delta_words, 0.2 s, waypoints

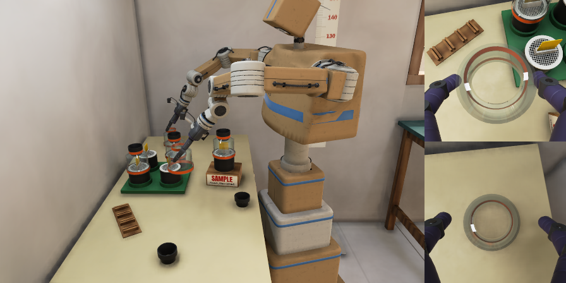R -254 555 1652, -52 85 12, 21 0 98, 106, tips 0 -61 146, 0 61 147. L -138 458 1038, -63 77 12, 19 1 98, 84, tips 0 51 146, 0 -49 147. Base. Camera 1431, -2 37 93, 100 4 0

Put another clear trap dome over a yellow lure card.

R right 0t500501500i500500500 L left 24 up 10 away 49 cw 4 close 15t500481499i500527497 B500500500
